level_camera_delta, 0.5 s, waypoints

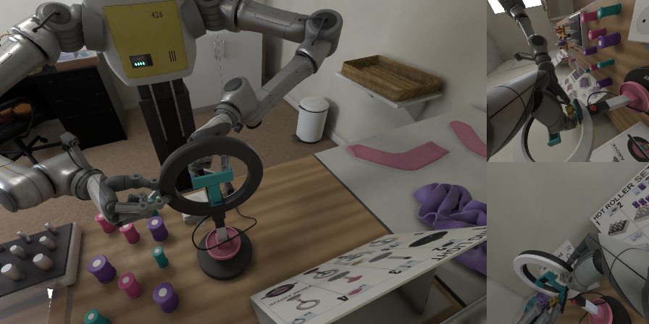R -161 341 305, 97 8 24, 24 0 -97, 4, tips 17 39 132, 16 70 134, 7 48 68, -11 47 60. L -83 383 380, 22 42 -88, 97 1 24, 19, tips 14 -26 134, 17 -76 136, 7 -47 79, -11 -44 71. Base. Camera 1405, -2 66 75, 100 3 0

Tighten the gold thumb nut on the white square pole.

R499500500500500500496t504541476i513444463m500500500r500500500 L490500492500500500499t500500500i500500500m500500501r500500499 B500500500
